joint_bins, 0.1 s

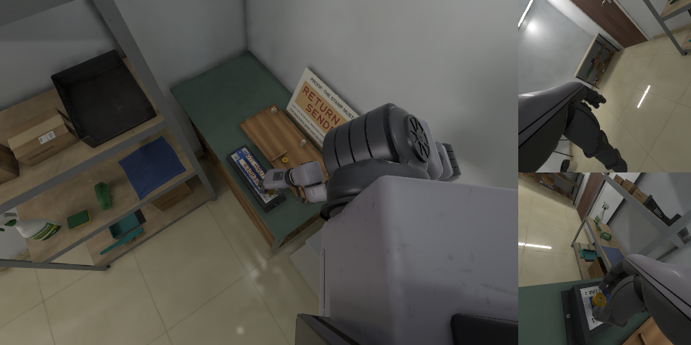R joints -52 20 103 -10 -12 32, 157 -373 871, 4 0 -100, 100 -5 4, 31, tips 15 24 124, 23 70 125, 5 70 125, -11 40 65, -27 38 59. L joints -34 5 123 146 57 -149, 276 281 933, -1 34 -94, -92 -37 -12, 96, tips 15 12 123, 26 -105 124, 5 -106 125, -16 -106 122, -40 -102 103. Torso joints 661. Base. Head -83 66. Camera 167 -59 1751, 5 -40 -91, -99 -12 0

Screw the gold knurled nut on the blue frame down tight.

127 136 134 168 125 85 82 128 128 128 128 128 128 128 128 128 128 128 128 128 128 128 128 128 128 128 128 128 255 128 128 128 128 128 128 128 128 128 128 128 128 128 128 128 128 128 128 128 128 128
